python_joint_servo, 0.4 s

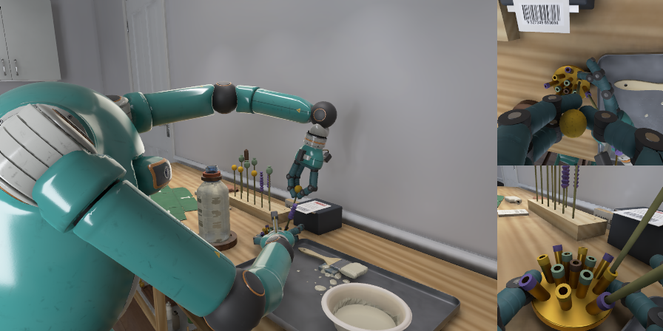R joints 58 17 -63 75 112 -10 13, 480 216 34, 26 94 -22, 96 -23 14, 84, tips 0 -48 148, 12 76 146, -12 30 147. L joints 107 46 -93 67 -70 94 -28, 539 196 157, -25 12 -96, 34 -92 -21, 0, tips 0 7 140, 12 -6 144, -12 -5 144. Torso joints 457. Base. Camera 211 -711 447, 20 96 -21, 98 -21 -3
right.servo_j([1.012, 0.290, -1.106, 1.304, 1.953, -0.182, 0.235])
right.gripper.move(0.084)
right.move_thumb(0.000, -0.048, 0.148)
right.move_index(0.012, 0.076, 0.146)
right.move_middle(-0.012, 0.030, 0.147)
left.servo_j([1.864, 0.808, -1.622, 1.161, -1.229, 1.646, -0.494])
left.gripper.move(0.000)
left.move_thumb(0.000, 0.007, 0.140)
left.move_index(0.012, -0.006, 0.144)
left.move_middle(-0.012, -0.005, 0.144)
torso.move(0.457)
base.move(0.000, 0.000, 0.000)

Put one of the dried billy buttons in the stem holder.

right.servo_j([1.013, 0.288, -1.110, 1.300, 1.953, -0.184, 0.237])
right.gripper.move(0.068)
right.move_thumb(0.000, -0.044, 0.148)
right.move_middle(-0.012, 0.016, 0.143)
left.servo_j([1.865, 0.808, -1.622, 1.158, -1.229, 1.647, -0.496])
left.gripper.move(0.034)
left.move_thumb(0.000, 0.027, 0.144)
left.move_index(0.012, -0.025, 0.147)
left.move_middle(-0.012, -0.024, 0.147)
